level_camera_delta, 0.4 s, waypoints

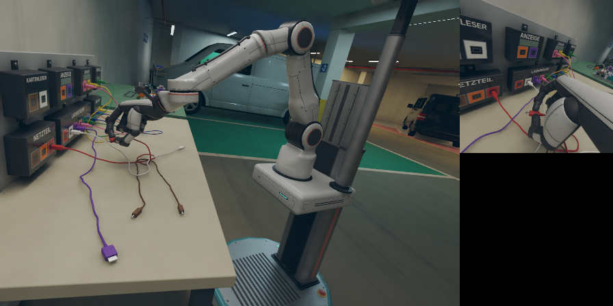R -326 282 754, -38 91 -17, -70 -16 69, 0, tips 24 52 154, 32 78 157, 9 64 89, -15 61 79, -31 60 72. Base. Camera 1210, 6 31 95, 98 -18 0

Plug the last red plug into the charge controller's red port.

R423509519497544510501t504518491i497483489m500501499r500500499l501500500 B500500500
